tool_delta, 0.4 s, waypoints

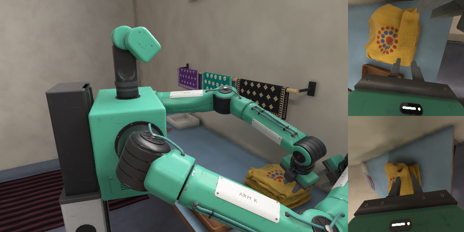R 543 511 749, -15 72 67, 34 68 -65, 30. L 414 511 719, 8 89 44, 42 37 -83, 30. Base. Camera 637, -1 31 95, 100 3 0

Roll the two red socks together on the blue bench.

R504500479500500500500 L484452467482505494503 B500500500
